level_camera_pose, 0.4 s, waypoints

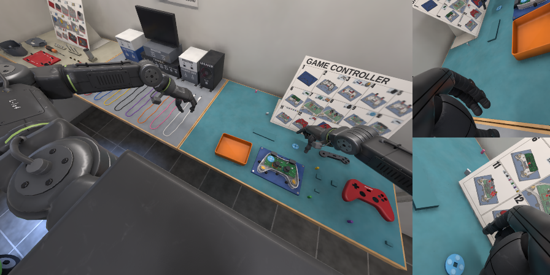R 415 518 296, 0 100 0, -1 0 100, 57, tips 13 -9 104, 12 85 105, 5 36 62, -8 34 56, -18 32 51. L -84 443 408, 0 100 0, -98 0 -19, 25, tips 12 -20 105, 20 -58 105, 5 -58 105, -8 -34 55, -18 -33 50. Base. Head 29 59. Camera 566, 0 86 52, 100 0 0
R604629324500600500499500600057t500500500i500500500m500500500r500500500l500500500 L479611352500600500402500481025t500500500i500500500m500500500r500500500l500500500 B500500500 E500500

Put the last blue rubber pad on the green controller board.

R604630324500600500499500600029t501521487i501482486m500500499 Lt500501500r500500499l500499499 B500500501
